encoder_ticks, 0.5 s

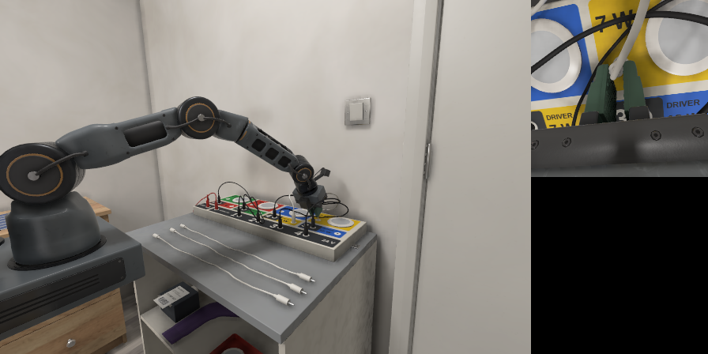R joints 22 65 58 25 29 -41, 718 -223 861, 53 1 -85, 1 -100 0, 12. Torso joints 512. Base. Camera -15 -639 1140, 74 65 -18, 66 -75 -3
2297,2792,2704,2332,2378,1580,12,512,0,0,2048

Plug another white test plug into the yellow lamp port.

2297,2822,2689,2344,2365,1566,0,512,0,0,2048
